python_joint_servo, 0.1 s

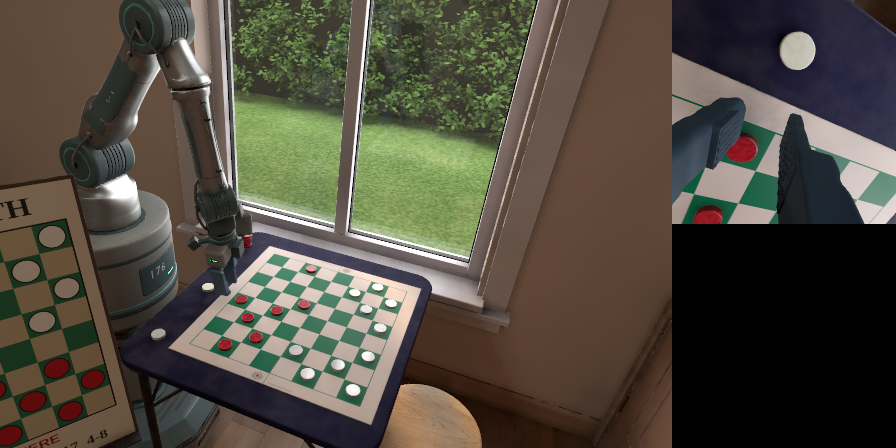R joints 8 31 138 36 16 -48, 376 -8 754, -2 17 -99, -9 98 17, 33. Torso joints 104. Base. Camera 856 -852 1484, -21 84 -50, 96 28 7
arm.servo_j([0.140, 0.534, 2.413, 0.624, 0.287, -0.839])
arm.gripper.move(0.033)
torso.move(0.104)
base.move(0.000, 0.000, 0.000)

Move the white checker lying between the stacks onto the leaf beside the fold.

arm.servo_j([0.157, 0.522, 2.464, 0.669, 0.295, -1.059])
